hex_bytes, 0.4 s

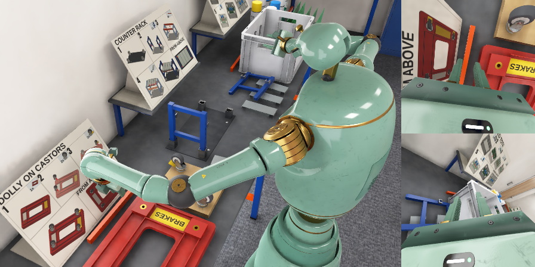R 321 772 1583, -48 27 84, 30 -84 45, 36. L -276 984 851, 15 95 29, 89 0 -45, 27. Base. Camera 1074, 1 64 76, 100 -1 0

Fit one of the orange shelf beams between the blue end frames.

7FC7F67F7800800800AD37FD7F28EA82D80D7F1C0D800800800
